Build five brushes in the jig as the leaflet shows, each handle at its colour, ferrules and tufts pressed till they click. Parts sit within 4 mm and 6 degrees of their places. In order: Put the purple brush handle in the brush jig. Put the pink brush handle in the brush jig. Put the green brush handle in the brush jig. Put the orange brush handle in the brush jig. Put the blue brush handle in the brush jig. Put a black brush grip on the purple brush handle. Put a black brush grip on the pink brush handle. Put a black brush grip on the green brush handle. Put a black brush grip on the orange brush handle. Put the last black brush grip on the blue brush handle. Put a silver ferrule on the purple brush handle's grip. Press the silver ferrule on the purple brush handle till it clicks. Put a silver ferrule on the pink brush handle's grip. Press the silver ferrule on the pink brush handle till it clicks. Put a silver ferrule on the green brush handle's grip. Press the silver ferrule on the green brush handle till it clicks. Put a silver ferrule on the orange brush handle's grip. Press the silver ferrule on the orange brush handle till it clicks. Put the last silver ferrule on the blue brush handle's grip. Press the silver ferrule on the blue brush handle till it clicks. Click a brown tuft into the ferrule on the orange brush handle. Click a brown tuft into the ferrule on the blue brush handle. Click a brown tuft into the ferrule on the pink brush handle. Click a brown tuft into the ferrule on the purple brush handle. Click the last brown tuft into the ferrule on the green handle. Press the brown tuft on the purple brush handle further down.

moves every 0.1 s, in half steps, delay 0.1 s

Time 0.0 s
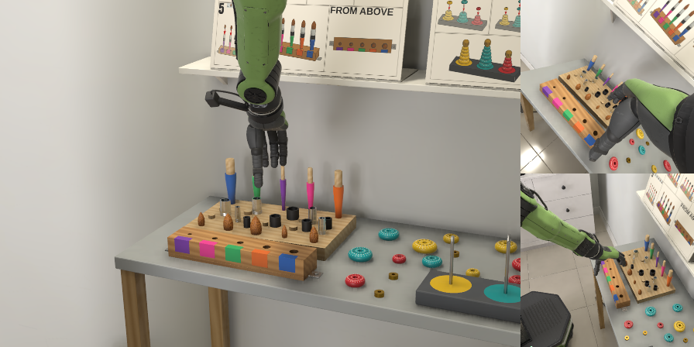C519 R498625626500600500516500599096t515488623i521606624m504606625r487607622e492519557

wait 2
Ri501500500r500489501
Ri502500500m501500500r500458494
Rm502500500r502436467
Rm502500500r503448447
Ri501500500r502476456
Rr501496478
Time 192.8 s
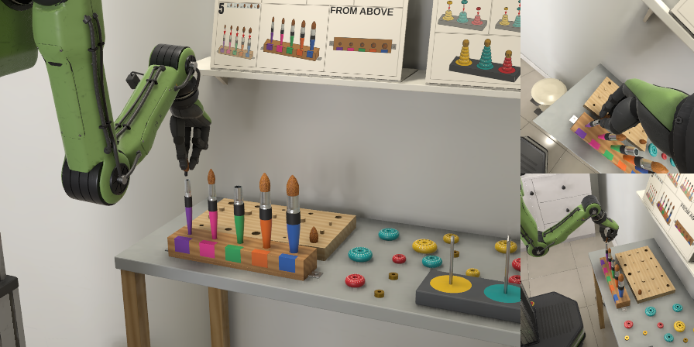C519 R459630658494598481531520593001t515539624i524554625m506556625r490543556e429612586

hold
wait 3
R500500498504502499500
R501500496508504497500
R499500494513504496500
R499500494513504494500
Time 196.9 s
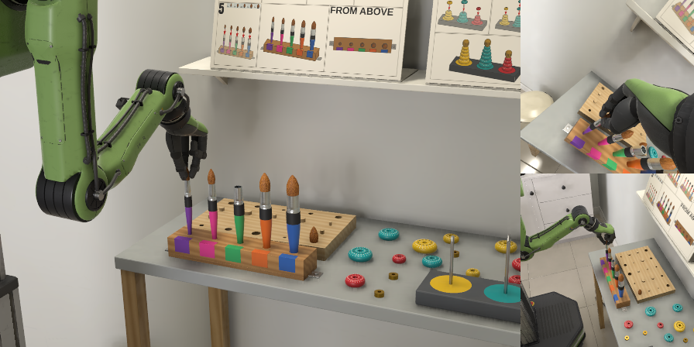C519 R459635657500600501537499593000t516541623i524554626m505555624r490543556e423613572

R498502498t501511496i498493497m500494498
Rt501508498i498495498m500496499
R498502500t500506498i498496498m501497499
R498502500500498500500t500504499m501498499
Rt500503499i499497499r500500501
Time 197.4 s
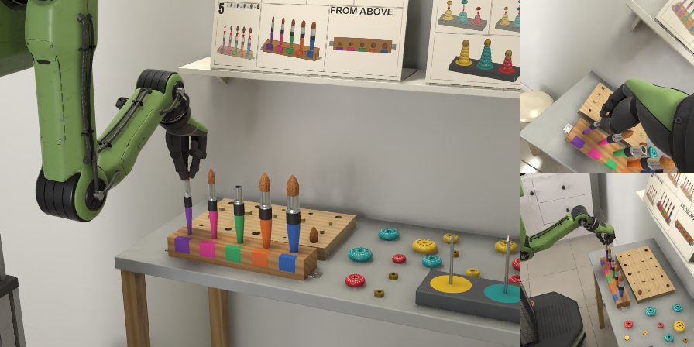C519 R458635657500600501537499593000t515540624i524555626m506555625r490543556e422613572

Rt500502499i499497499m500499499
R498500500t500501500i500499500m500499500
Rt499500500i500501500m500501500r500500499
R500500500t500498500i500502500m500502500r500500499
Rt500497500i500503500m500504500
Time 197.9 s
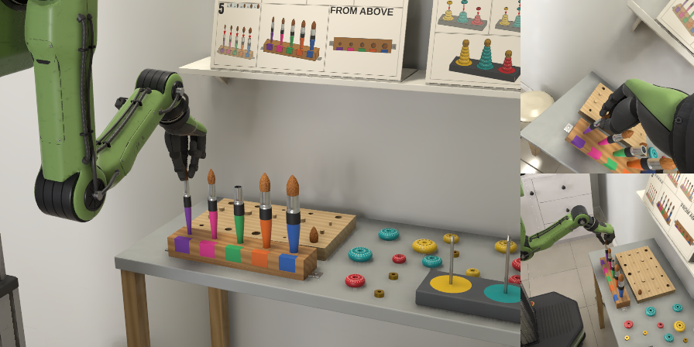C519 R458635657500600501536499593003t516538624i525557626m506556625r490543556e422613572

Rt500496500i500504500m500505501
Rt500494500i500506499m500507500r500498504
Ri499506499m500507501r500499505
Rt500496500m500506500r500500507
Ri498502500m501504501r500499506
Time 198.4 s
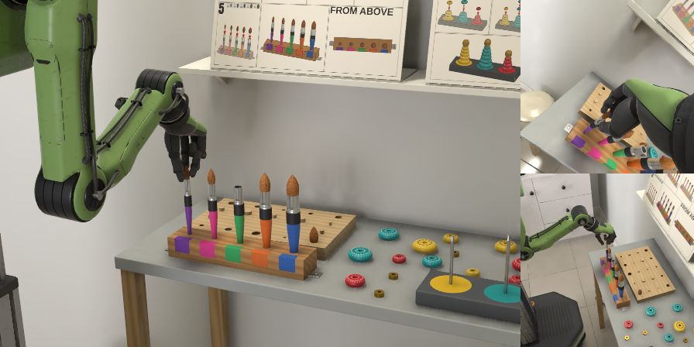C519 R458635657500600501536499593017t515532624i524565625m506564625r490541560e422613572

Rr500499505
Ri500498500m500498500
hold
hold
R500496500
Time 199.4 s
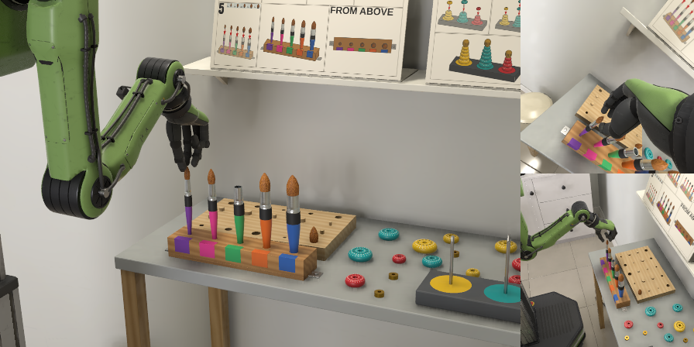C519 R460628658501600501538499593018t515531624i524564625m506563625r490540566e424613574

R578482519496526501500
R593502515494532501500
R600518510494534501500
R601532502492534501500
R600540495492534501500
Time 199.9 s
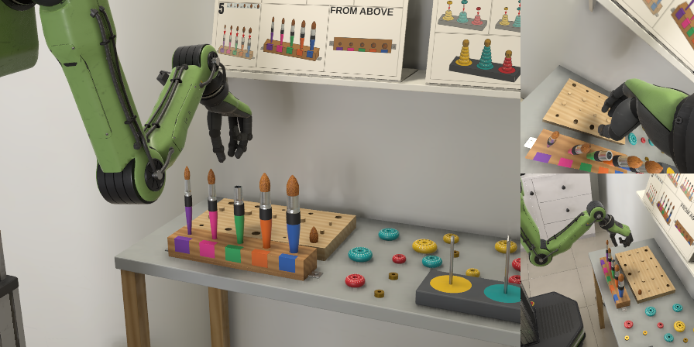C519 R483628661499600496561504579024t515527624i524566625m506566625r490541566e445611581

R596546489492534501500
R595550485494534503500
R590556480494534503500
R586560475494532503500
R577564470496528501500
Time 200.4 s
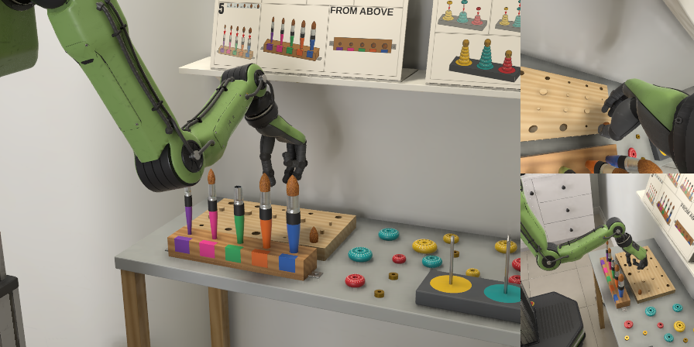C519 R508642658493599489583512554024t515527624i524566625m506566625r490541566e460605583

R565564470498524502500
R548554476498516500500
R530542484500508500500
R514526490
R505512495
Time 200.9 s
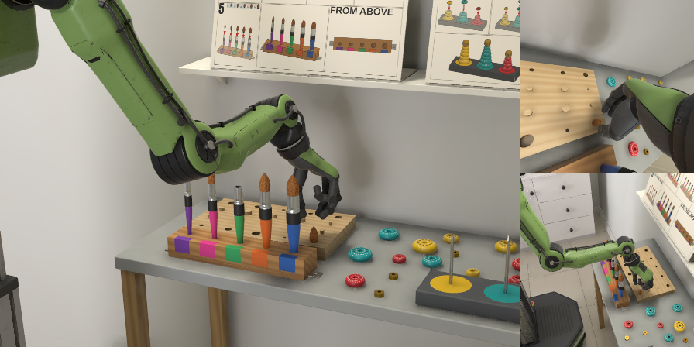C519 R521656652490599488591514540024t515527624i524566625m506566625r490541566e467602583

R501506496
hold
hold
R500500500
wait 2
R500508502500496500500
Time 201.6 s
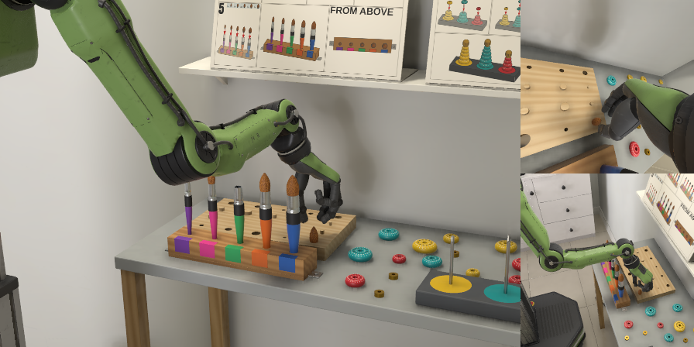C519 R521658652490599488591514540024t515527624i524566625m506566625r490541566e467602583

R500518502500494500500
R498528502500494500500
R500534502500494500500t500503500i500497500m500496500
R500532502500494500500i500496500
R500524500500496500500t500504500m500496500
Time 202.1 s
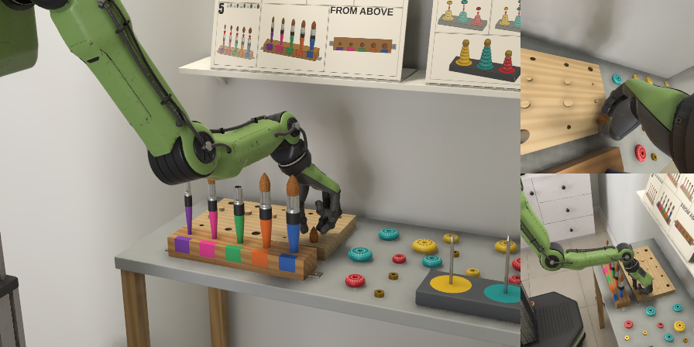C519 R521664652491599488588514545022t515528624i524565625m506565625r490541566e466603584

R500514500i500496500m500495500
R500506500500498500500t500503500i500496500
Ri500496500m500495500
Rt500503500i500496500m500495500
Rt499498500i500496500m501500500
Rt500499500i500499500m500499500
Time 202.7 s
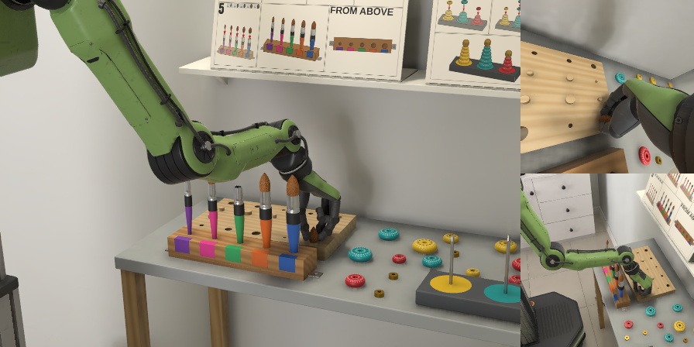C519 R521667652491599487588514546012t515531624i524559625m506558626r490541566e465603585

R498500500t500508498i499497499m500496498r500500499
Rt501517495i498493497m499492496r500500497
R498498500
R500488500500502500500i499492497m499491496r500500497
R498472500500504500500r500500497
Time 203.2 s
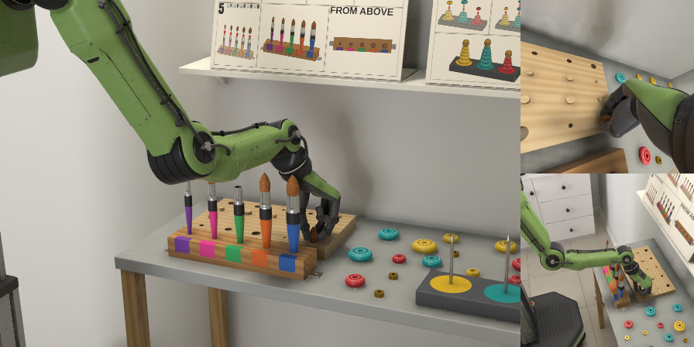C519 R521667652491599487588514546009t515533624i523558625m506557625r490541563e465603584

R494450501500506500500
R488434502500508500500r500500497
R471422502t501515495r500501497
R455418502500498500500t501517494i498492497m500490495
R442424498500492500500t501519494i498491497m500489495r500501498
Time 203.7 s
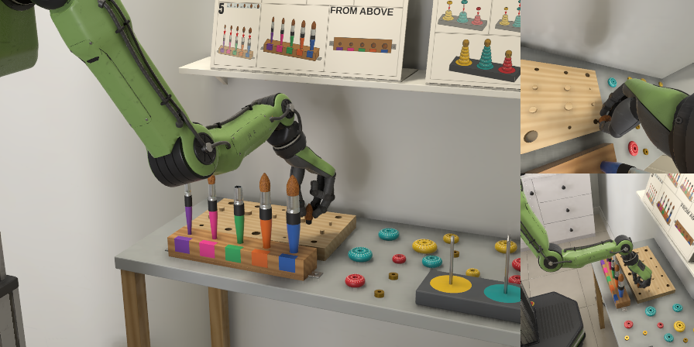C519 R518652652491599488590514542008t515534624i524557625m505557625r490541559e466603582

R430432494498486502500t501520493r500501498
R420440491498480502500
R417450487500476502500m500488494r500501499
R418460483500476502500
R424470482500476502500
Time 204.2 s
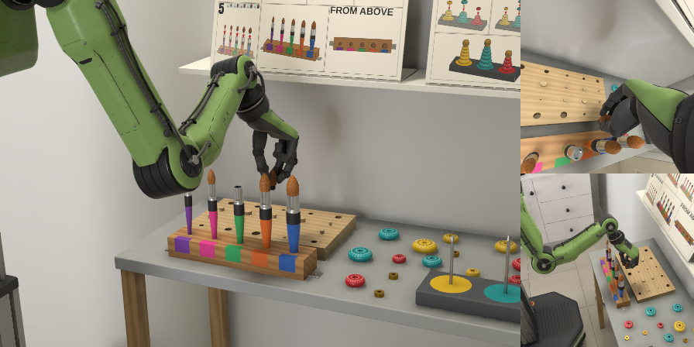C519 R499634650493599487583513554008t515534624i524557625m506557626r490542556e459606576

R438484483500478502500
R455494488498484502500
R475500495500490502500t501516495i497492497m498489495
R488502498t501513496i498494498m498490496
R494502499500498500500
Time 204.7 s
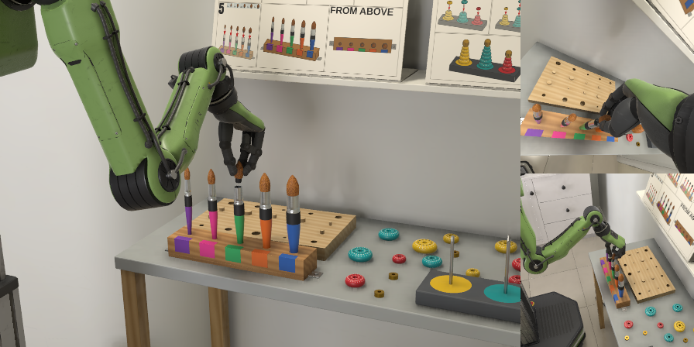C519 R485630646495599486573514567008t515534624i524557625m507557626r490543556e451609572

R498502500m500491495
hold
hold
hold
hold
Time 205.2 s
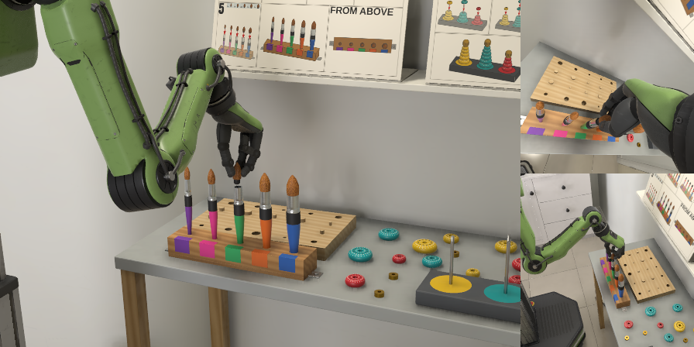C519 R485630645495599486572514568008t516533624i524557625m507557625r490543556e451610571

hold
R500502500500498500500
R500502500502498498500
R500504500503496496500
R500504500503496496500
R500506500502496498500
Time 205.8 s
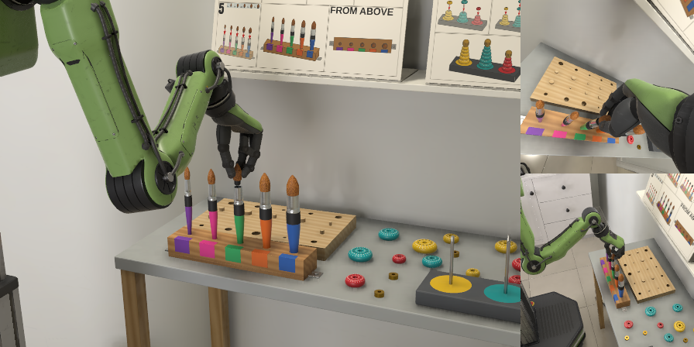C519 R485631646497599487571512570008t516533624i524557625m507557625r490543556e450610570

R500508500
R500512500
R500512500500498500500
hold
R498502500
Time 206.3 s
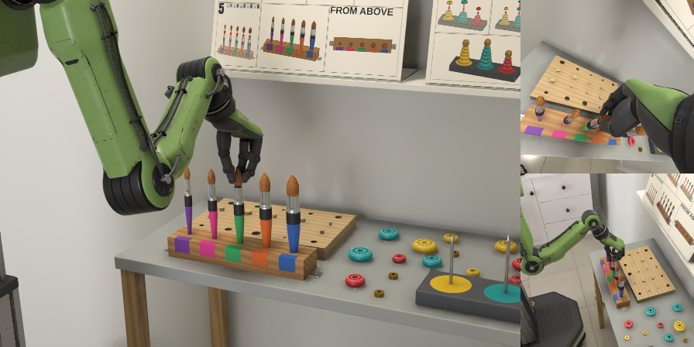C519 R485633645498599487569511571008t516533624i524557625m507557625r490543556e450610568

hold
R500500500
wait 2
R500506500
R500514500500498500500
R498518500
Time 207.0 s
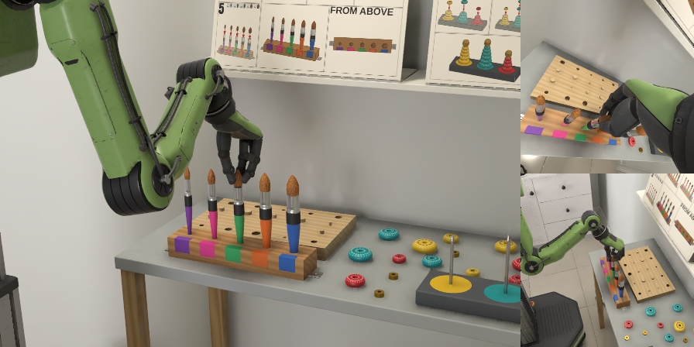C519 R485634645498599488569511571008t516533624i524557625m507557625r490543556e449610568

R498522498500498500500t500516494i498493497m499490495
Rt501519493i498493497
Rt501521492i498492497m499489495
R501510496
R501502496
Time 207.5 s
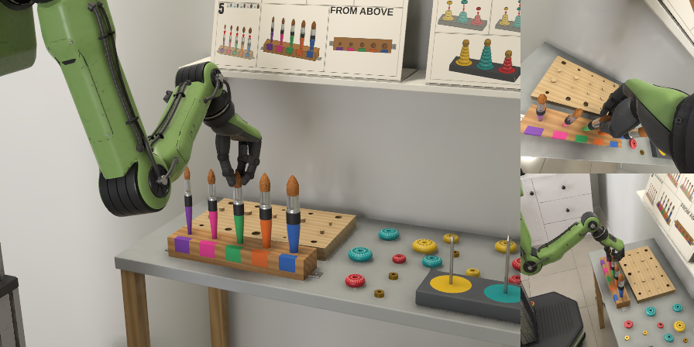C519 R485635646499599489568509573008t515533624i524556624m506556624r490543556e449610567

R501502496
hold
hold
R498502500t501515495i498494498m500491496
Rt500505499i499498500m500497499
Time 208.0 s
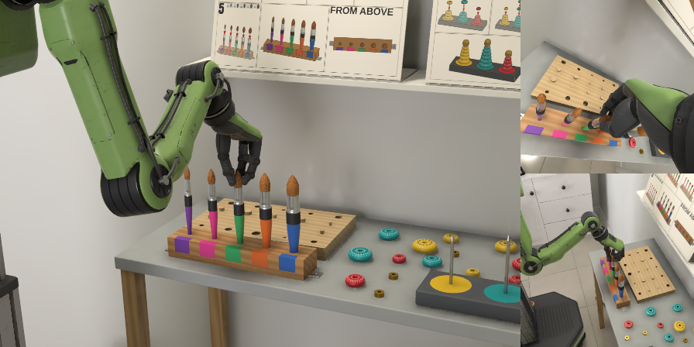C519 R485635645499599488568510572008t515534623i524556625m506557625r490543556e449610567

R500502500t500499500i500501500m500501500
Rt500498500i500502500m500502500
Rt500497500i500504500m500504500
R500500498t500496500i500505500m500505500
R500488500500502500500t500495500i500508500m500508500r500498504
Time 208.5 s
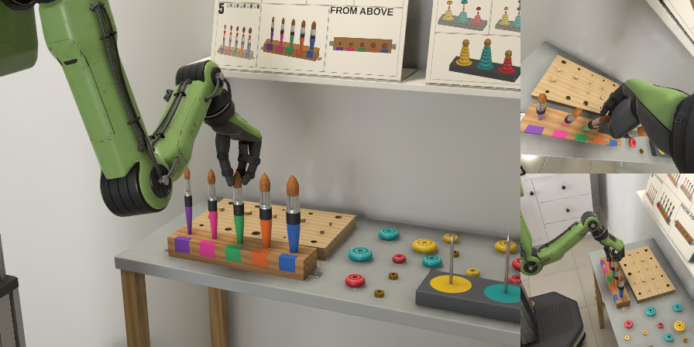C519 R485635645498599488568510572013t515531624i524559625m506559625r490543556e449610567

R500476500500504500500t500498500i500506500m500506500r500499505
R495462505500502500500r500499505
R486452512502496500500i500501500m501500500r500499507
R467452522504484501500t500506499i500497499m500497499r500499505
R451460532506474499500t500502500i500498500m500497500r500499504
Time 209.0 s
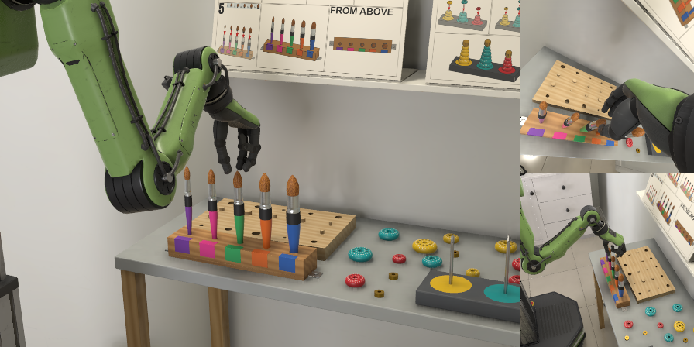C519 R483627647498599489568509572024t515527624i524566625m506566625r490541562e450610571

R441474536510470499500t501506499i500498500m500497499r500500501
R435490535510470501500t501513497i499494499m500494498r500500497
R433506533510470501500t500501500i500499500m500499500r500500499
R435520530510472501500t500506498i500496499m500496499r500500498
R449526521506478501500t499492502i501503501m500504502r500500502
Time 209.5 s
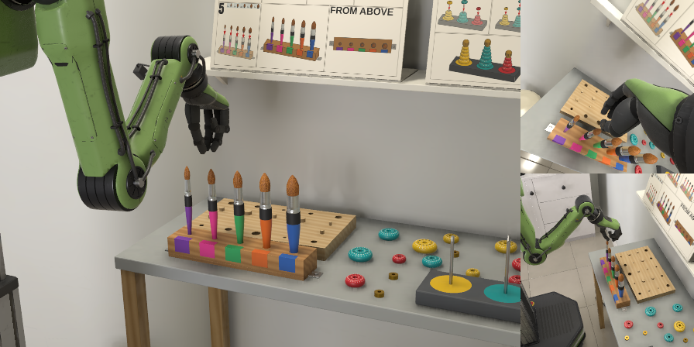C519 R468622656500600497547503588007t516538622i523561624m506560624r490540564e435612578

R464526513504486501500m500503501
R479520507502492500500
R490512503t500497501
hold
R498502502
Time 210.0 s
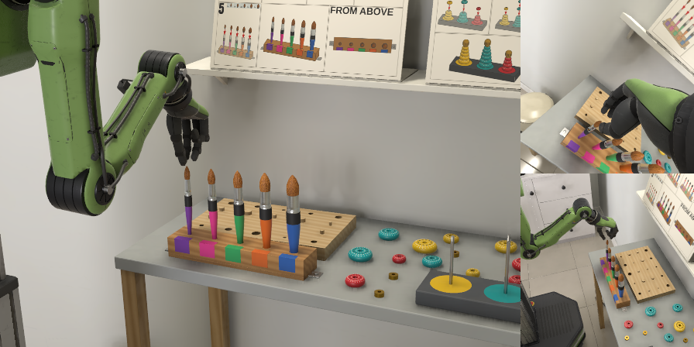C519 R459627659500600500535500594018t515531624i524563625m506564625r490540566e425613578

hold
R498500500500500500500
hold
R500500500
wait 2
R500508500
R500516498
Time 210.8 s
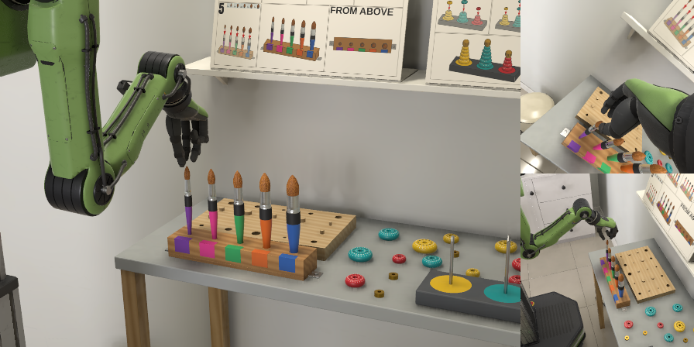C519 R459628659500600500535500594019t515530624i524563625m506564625r490540566e425613578

R500522498500502500500
R500524498
R500522500
R500520500t500504500i500496500m500496500
R500512500t500505500i500495500
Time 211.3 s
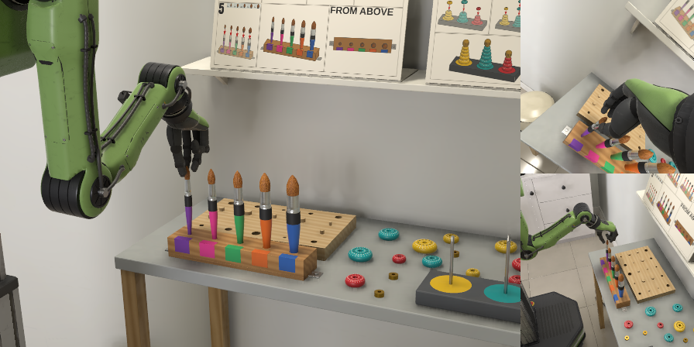C519 R459633659500600500536500593019t515530624i524564625m506564625r490540566e424613575

R500506500t500505500m500495500
R498502498t500504500i500495500m500495500
R499500494t500504500i500495500m500495500
R499500494t500504500i500495500m500495500
R499500494t500499500i500494500m500495500
